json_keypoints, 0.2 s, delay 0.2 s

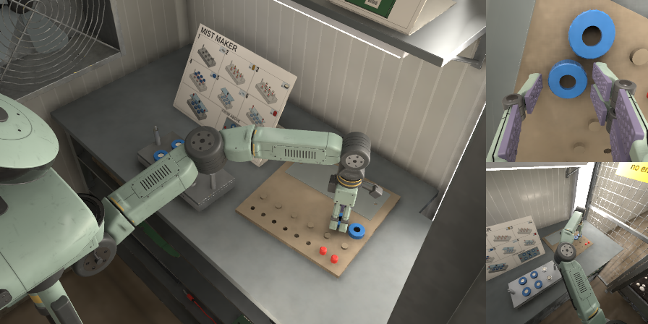R 795 -324 37, 0 0 -100, -89 -46 0, 56. Camera 33 -721 1074, 49 50 -71, 71 -70 0
{"arm": {"points": [794.6, -323.8, 157.4, 828.5, -306.2, 37.4, 760.5, -341.2, 37.4]}}

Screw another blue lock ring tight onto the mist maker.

{"arm": {"points": [794.6, -324.0, 153.6, 820.5, -310.6, 33.6, 768.5, -337.3, 33.6]}}
